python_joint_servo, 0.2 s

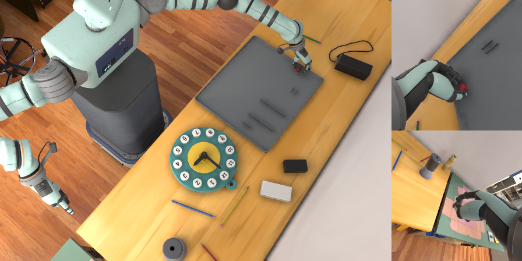R joints 126 138 -94 131 -124 93 -170, 365 -476 269, -3 -4 -100, 94 -34 -1, 0, tips 28 65 80, 24 92 102, 4 34 54. L joints 64 68 -55 45 106 -47 4, 658 543 22, 1 0 -100, -100 -9 -1, 21, tips 13 -23 105, 20 -57 105, 6 -56 105. Torso joints 158. Base. Camera 779 -375 1198, -23 31 -92, 79 61 1
right.servo_j([2.207, 2.417, -1.642, 2.287, -2.159, 1.616, -2.962])
right.gripper.move(0.000)
right.move_thumb(0.028, 0.065, 0.080)
right.move_index(0.024, 0.092, 0.102)
right.move_middle(0.004, 0.034, 0.054)
left.servo_j([1.112, 1.185, -0.962, 0.791, 1.848, -0.819, 0.067])
left.gripper.move(0.021)
left.move_thumb(0.013, -0.023, 0.105)
left.move_index(0.020, -0.057, 0.105)
left.move_middle(0.006, -0.056, 0.105)
torso.move(0.158)
base.move(0.000, 0.000, 0.000)

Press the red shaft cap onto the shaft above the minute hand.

right.servo_j([2.207, 2.416, -1.643, 2.287, -2.160, 1.615, -2.962])
right.move_thumb(0.027, 0.066, 0.079)
right.move_index(0.024, 0.091, 0.102)
left.servo_j([1.109, 1.178, -0.956, 0.782, 1.844, -0.817, 0.060])
left.gripper.move(0.012)
left.move_thumb(0.013, -0.028, 0.105)
left.move_index(0.020, -0.054, 0.105)
left.move_middle(0.006, -0.051, 0.105)
